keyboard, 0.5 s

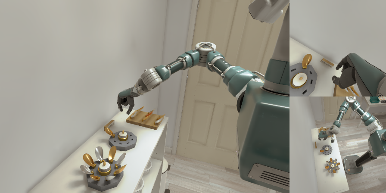R -76 373 765, -8 99 13, -88 -13 46, 11, tips 15 28 124, 15 65 126, 7 43 73, -10 41 66, -22 40 59. Camera 490, 2 36 93, 100 -6 0

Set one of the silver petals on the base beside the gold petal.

> d15 f1 w45 i1 q32 little 0 -1 0
